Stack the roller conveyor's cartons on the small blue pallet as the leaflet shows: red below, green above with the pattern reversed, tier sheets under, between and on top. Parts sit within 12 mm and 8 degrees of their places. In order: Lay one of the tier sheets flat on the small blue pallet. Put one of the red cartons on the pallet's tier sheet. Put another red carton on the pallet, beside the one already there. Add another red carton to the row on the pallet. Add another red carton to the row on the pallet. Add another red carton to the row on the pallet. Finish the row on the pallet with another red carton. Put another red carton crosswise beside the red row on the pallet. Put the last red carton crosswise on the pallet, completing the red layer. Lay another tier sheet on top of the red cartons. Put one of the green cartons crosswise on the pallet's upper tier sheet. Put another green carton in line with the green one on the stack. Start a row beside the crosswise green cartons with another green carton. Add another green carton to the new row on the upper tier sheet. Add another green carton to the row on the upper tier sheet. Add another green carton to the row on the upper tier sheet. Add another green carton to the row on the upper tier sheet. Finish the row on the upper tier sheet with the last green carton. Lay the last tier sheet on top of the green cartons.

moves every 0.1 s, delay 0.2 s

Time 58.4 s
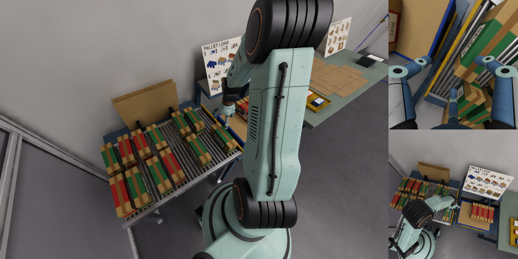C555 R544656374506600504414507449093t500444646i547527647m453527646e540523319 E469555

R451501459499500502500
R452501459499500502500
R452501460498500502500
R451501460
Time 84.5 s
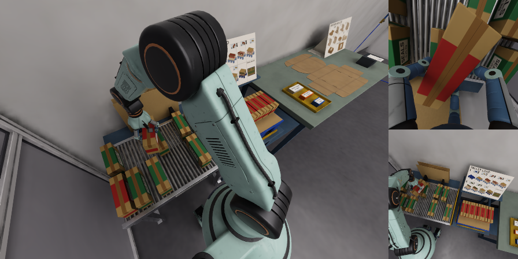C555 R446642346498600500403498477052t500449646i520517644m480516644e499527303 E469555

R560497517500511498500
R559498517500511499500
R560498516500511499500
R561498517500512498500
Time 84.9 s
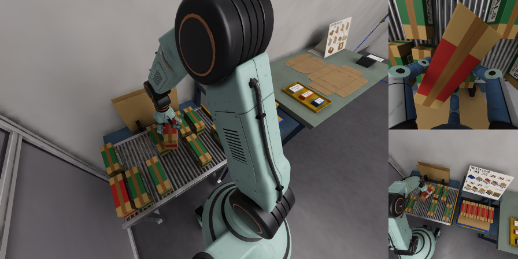C555 R472642353499600500400499494052t500449646i520516644m480516644e512521304 E469555

R561498517500512498500
R559498517500511499500
R560498517500511499500
R560497517501511499500
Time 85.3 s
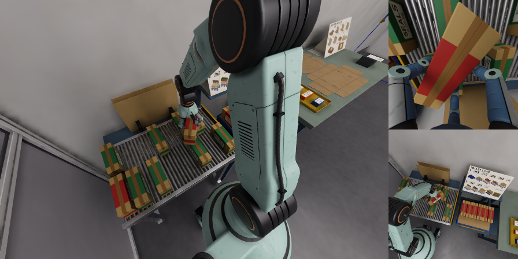C555 R495642359499600500400499509052t500449646i520516644m480516644e523517305 E469555

R561497517501511499500
R561498517501511500500
R561499517501511500500
R561499516502512501500
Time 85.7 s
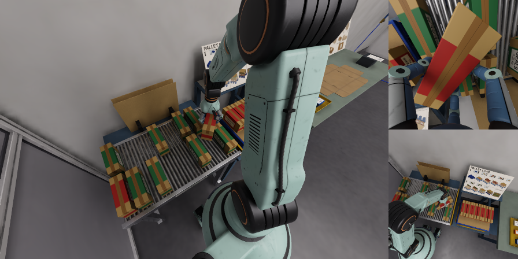C555 R524642367498600501404497528052t500449646i520516644m480516644e533516307 E469555

R561499516502512501500
R562498516502511501500
R560498516502511501500
R560499516502512502500
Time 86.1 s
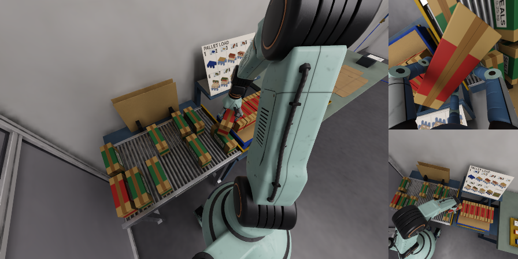C555 R551643374495600504411493544052t500449646i520516644m480516644e544518311 E469555

R561499516502512502500i496474492m502474492
R562498516502511501500
R560498515502511501500
R560499516502512502500
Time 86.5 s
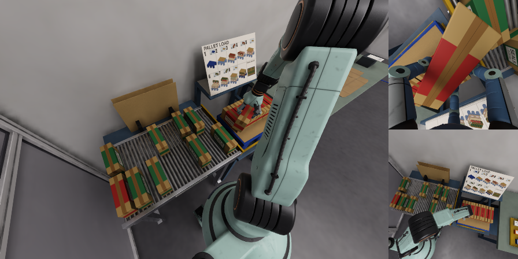C555 R577643381491599508420488559052t500449646i520516644m480516644e556522316 E469555

R561499516502511502500
R561498515502511502500
R560498515502512502500
R560499515502512501500
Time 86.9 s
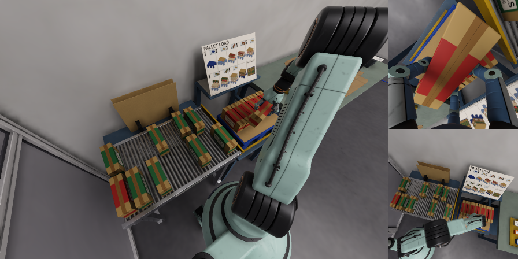C555 R604643388489599512431484571052t500449646i520516644m479516644e570529321 E469555

R558502515503511501500
R549513513503509502500
R538524512503507502500
R522531509503504501500
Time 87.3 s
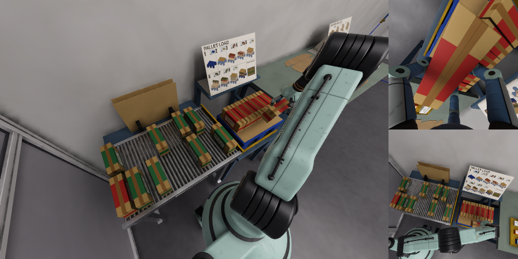C555 R629645395488598517445479581052t500449646i520516644m479515644e585540325 E469555

R510533506502502500500
R503535504502501500500
R502533504502500500500
R501527503502500501500
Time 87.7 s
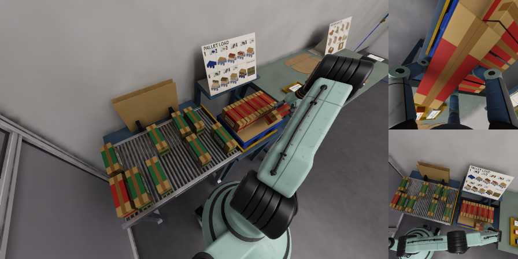C555 R638657398486597521450475583052t500449646i519516644m479515644e595554329 E469555

R500520502
R500509501
Rt500541487i498474492m502476493
hold
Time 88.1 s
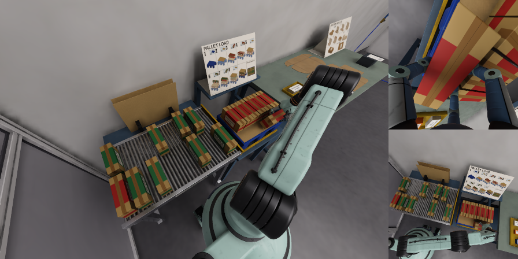C555 R639671400485596523451472582052t500448646i519516644m479515644e598563332 E469555

hold
R500500504500499499500
R501503508501499499500
R501505510
R501505510
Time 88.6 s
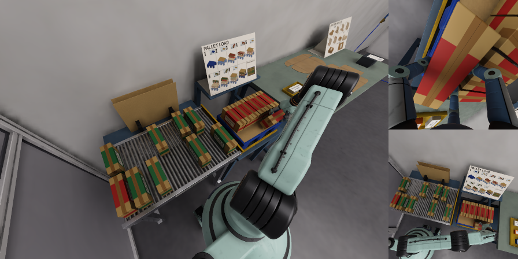C555 R639672401486596524450472582052t500448646i520515644m479515644e598564332 E469555

R500505507501499499500
R500504503
hold
R500499499
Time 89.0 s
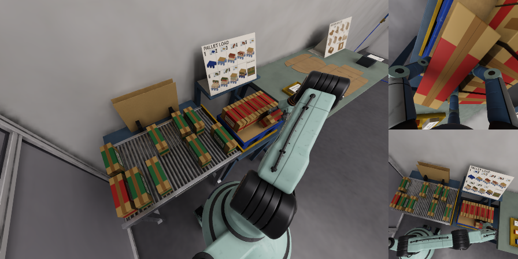C555 R639675405486596525449472581052t500448646i520515644m479515644e599569334 E469555

hold
hold
R500498500
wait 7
R500501500t500530493i496485496m504486496
R500502500t500509499i499496499m501496499
Rt500499500i501500500m499500500
R500501499t500496500i503501500m497501500
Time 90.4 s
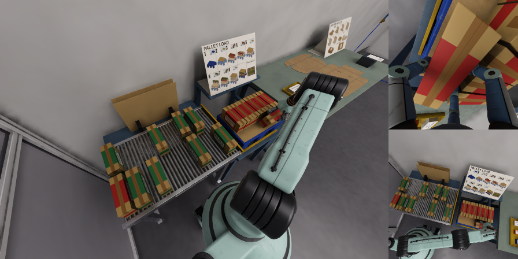C555 R639676405486596525449472581052t500448646i520516644m480516644e599569335 E469555

R501499499t500495500i507502500m493502500
R501497499t500488500i526511502m474511502
R501493498499500500500t500492500i531513501m470512501
R500489498497500499500t500499501i530511500m471511500
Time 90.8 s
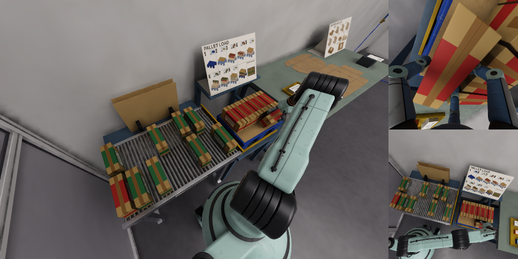C555 R640675405486596525449472581063t500443646i524519644m475519644e599569334 E469555

R499488501495500497500t500506500i521506498m480506498
R498488504493500495500t500509500i513502498m487503498
R496489507491500494500i499498500m493502499
R494490508491500495500i490495502m501500501
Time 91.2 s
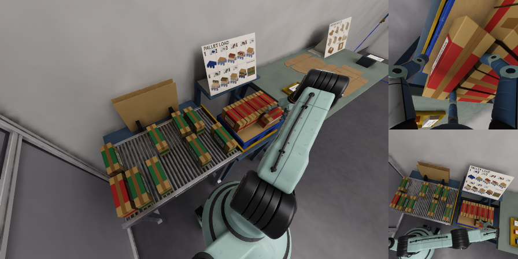C555 R640671405489597519448478582109t500441647i557532645m445530645e598567335 E469555

R488491500494499497500i488495502m510496502
R480488491498496498500m512496502
R467483481500493499500m510496501
R454480474500490500500
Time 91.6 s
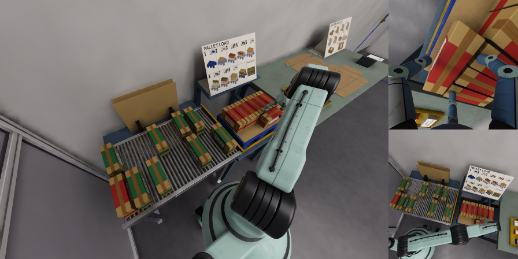C555 R636667405495599509446490583099t500446646i550528646m446530646e593567337 E469555

R446482469499488499500i499500500
R443488467499486499500
R442493466499485500500
R441495466498485500500
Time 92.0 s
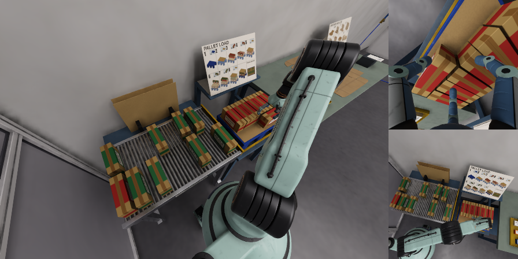C555 R616659394496599509433490574093t500446646i548527646m453527646e582546332 E469555

R441495466498485499500
R441495466499485499500
R442496466499486500500
R443497466499487500500
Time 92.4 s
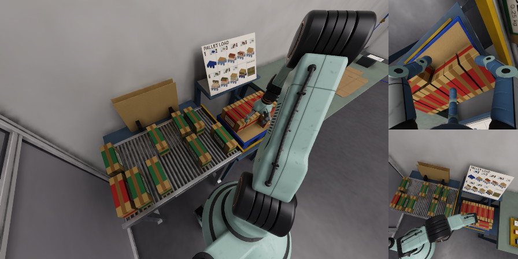C555 R590657379496600507418492557093t500446646i547527646m453527646e567531325 E469555

R442498467499487500500
R442499467499487500500
R442499466499488500500
R441500466499489500500
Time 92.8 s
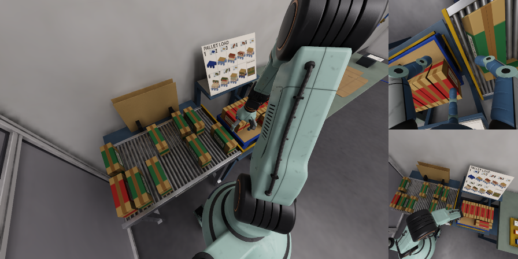C555 R565656365496600506409494540093t500446646i547527646m453527646e554521316 E469555

R442500467499489500500
R441500467499489500500
R441500466499490501500
R441501466499489501500
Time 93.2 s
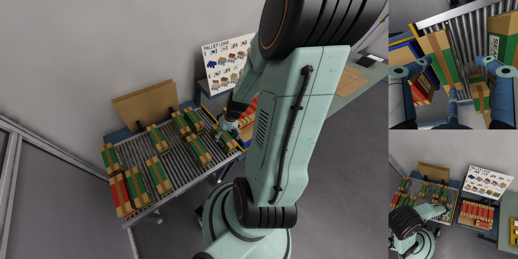C555 R540655350497600505403496524093t500446646i547527646m453527646e541516308 E469555

R441501467499489500500
R441500467499490500500
R441500467499490501500
R440500466498489501500
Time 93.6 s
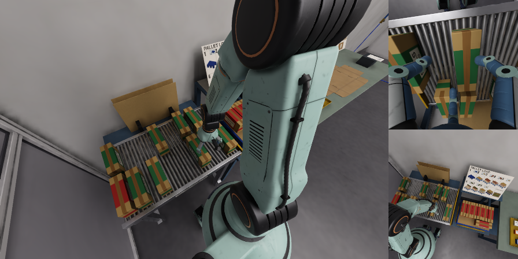C555 R515656335497600504400497508092t500446646i547527646m453527646e530514300 E469555

R440500466498489500500
R439501466499489500500
R440501466499490501500
R441501466499490501500
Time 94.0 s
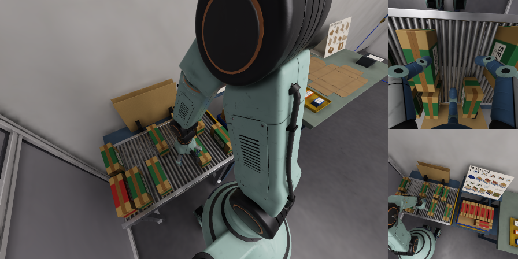C555 R489656320498600502400499492092t500446646i547527646m453527646e519514295 E469555

R441500466499489501500
R441501466498489500500
R439501465498489500500
R440501466499489500500
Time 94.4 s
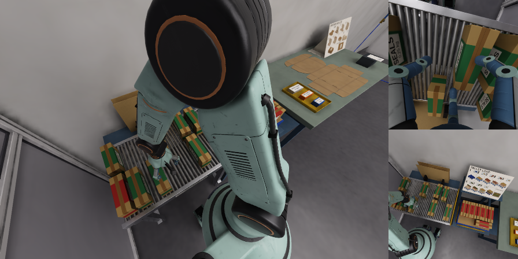C555 R464656306498600502403499476092t500446646i547527646m453527646e507517289 E469555

R440500466499490500500
R440500466499490500500
R441501466499490500500
R445501468499490500500
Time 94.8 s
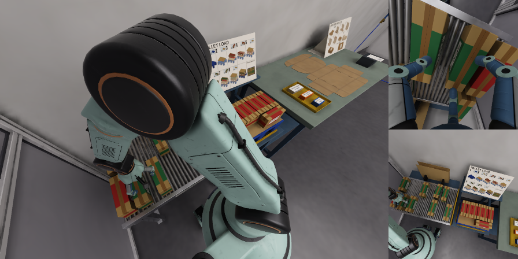C555 R439656291500600501408500461092t500446646i547527646m453527646e493523283 E469555

R458501476499492501500
R471501484499495501500
R486500493
R496500498500499501500
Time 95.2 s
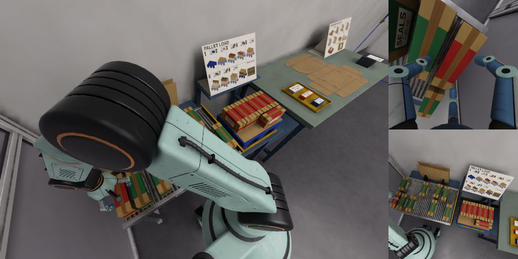C555 R418656279500600500414500449092t500446646i547527646m453527646e481532277 E469555

R500500500
hold
R499501500
R499509500
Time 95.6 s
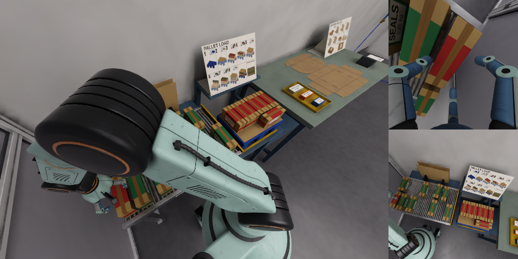C555 R416656278500600500415500448092t500446646i547527646m453527646e479533276 E469555

R499518500500500499500
R499524500
R499525500t500505500i494497500m505497500
R500524500t500511500i489494500m511494500
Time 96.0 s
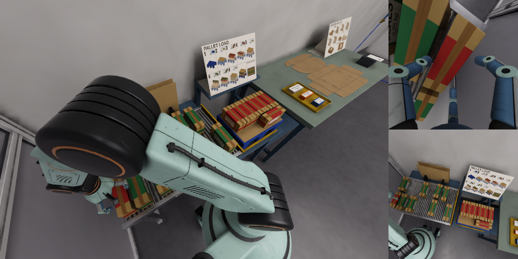C555 R416661278501600500415500448092t500446646i547527646m453527646e477536276 E469555

R501521500t500511500
R500512500t500507500i493496500
Rt500516498i483490496m517490496
Rt500528493i470482489m529482489
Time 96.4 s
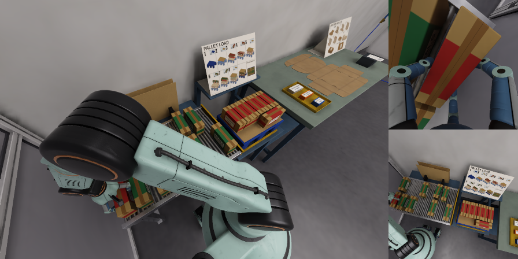C555 R416671278501600500415501448075t500452647i538523646m462523647e472541276 E469555

Rt500531491i470481487m530480487
Rt500540487i473478486m527477486
Rt500541486i483477489m518477488
Rt500538488i487476490m515476489
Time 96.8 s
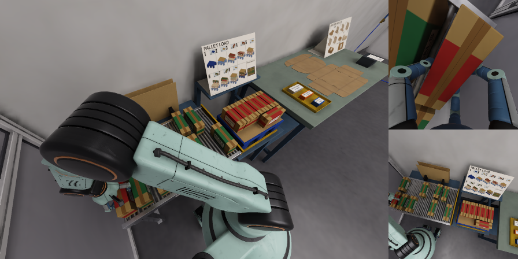C555 R416671278501600500415501448056t500453646i522521643m477520644e471542276 E469555

Ri488475491m514475490
hold
Ri489475491m513474490
R500499500i490474491m512474490
R500492500
R500482500i491473491m510473490
R500470500
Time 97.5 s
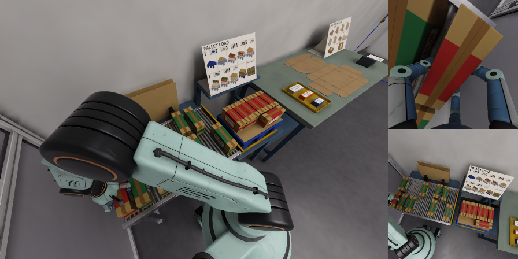C555 R416671278501600500414501448054t500452646i520519644m479520644e472542276 E469555

R501461500t500539487i492473491m508472490
R501458500i493473491m507472490
R502460501i494473491m507472491
R508462506500502500500i495473491m506472491
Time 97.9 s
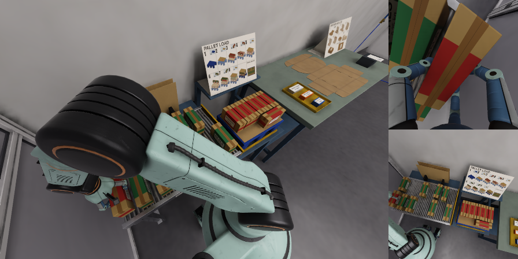C555 R416660278500600500415500448054t500452647i521519644m479519644e477535276 E469555

R518465513500505500500i496473492m505472491
R534475524500509499500
R546487532500512499500
R551495536500513499500
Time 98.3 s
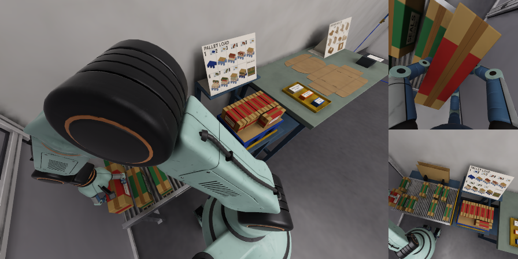C555 R422643282499600500412499453054t500451646i521518644m478518644e487526277 E469555

R552498537500514499500
R552498537500514499500
R552498536501514499500
R552498536501514499500
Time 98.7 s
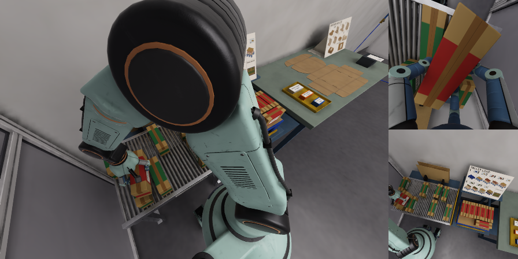C555 R444642297499600499404499471054t500450646i521517644m478517644e501518282 E469555

R552499536500514499500
R552499537500513499500
R553498537501514498500
R552497537501514498500
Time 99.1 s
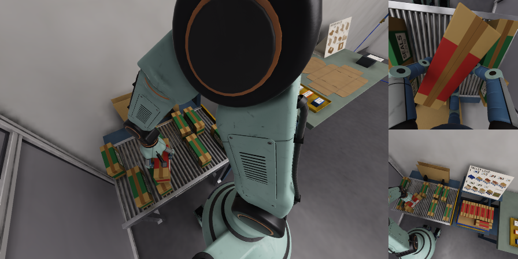C555 R466642313499600499400498492054t500450646i521517644m478517644e514513286 E469555

R552498537501514498500
R552498537500514499500
R552498537500514499500t500541488i478482486m523482486
R552498536501514498500
